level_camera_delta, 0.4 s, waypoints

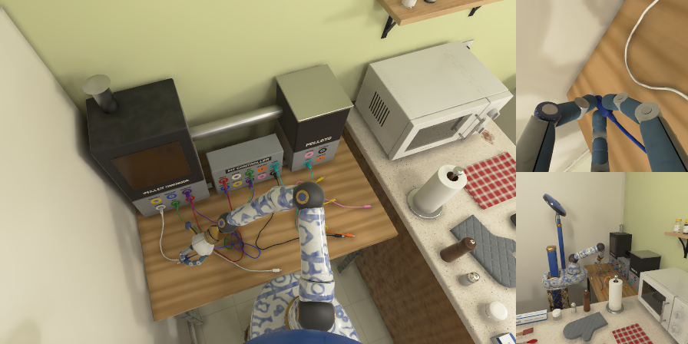R -296 1245 324, -69 64 -34, 58 77 28, 10, tips 0 -16 147, 11 2 146, -11 3 146. Base. Camera 1335, -1 87 49, 100 1 0

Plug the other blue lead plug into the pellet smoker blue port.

R468464543499552500490t500500500i484499493m516499493
